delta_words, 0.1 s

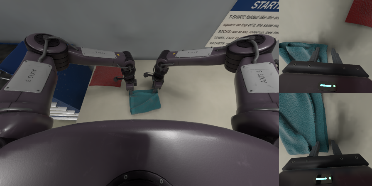R 111 637 353, -10 99 -13, -4 12 99, 40. L -62 634 338, 3 99 -12, -2 12 99, 40. Base. Head 0 63. Camera 657, 0 89 45, 100 0 0

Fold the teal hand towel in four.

R right 0 L down 2 near 1 B500500500 E500500
